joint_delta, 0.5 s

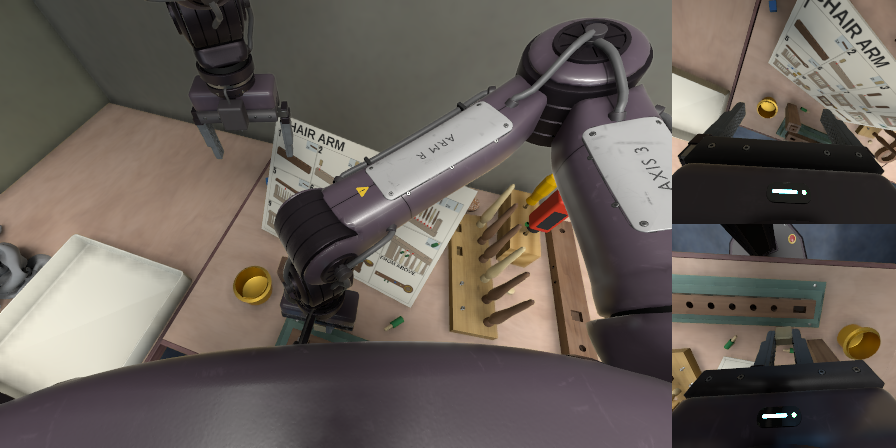R joints 96 7 -106 126 -70 0 41, 233 21 153, -9 4 -99, 23 97 2, 23. L joints 129 26 -118 99 -76 33 158, 490 124 333, 0 0 -100, 0 -100 0, 110. Torso joints 808. Base. Camera 124 -2 683, 51 -2 -86, -4 -100 0

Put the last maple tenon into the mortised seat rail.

R463402496422494484600478 L499499500499501499500500 T501 B500500500
